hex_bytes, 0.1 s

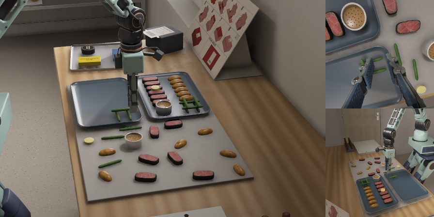R -89 818 1468, 0 100 1, 18 1 -98, 30. Base. Camera 894, 0 50 87, 100 0 0

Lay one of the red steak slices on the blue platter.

89D8F18097FB8098237E0800800800
